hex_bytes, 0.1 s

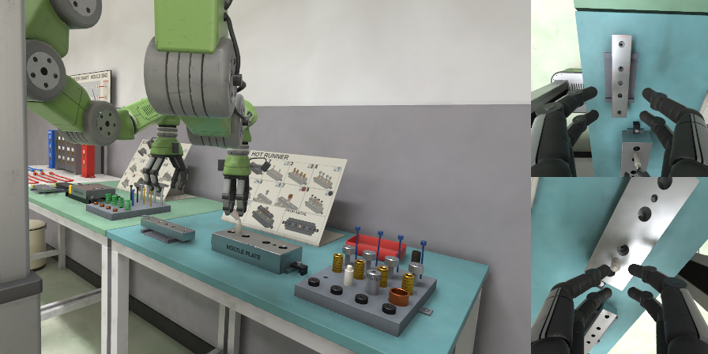R -69 204 930, 1 100 -1, -12 0 -99, 24, tips 18 -20 147, 18 20 147, -18 19 146, -18 -19 146. L -293 170 1043, 0 100 0, 63 0 78, 60, tips 18 38 147, 18 -38 147, -18 -38 147, -18 38 147. Base. Camera 299, 1 12 99, 100 -6 0

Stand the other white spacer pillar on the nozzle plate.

8F68C1801800800800CFC80080080080080080080080080080080080080080080080080080085B800800800800800800800800800800800800800800800
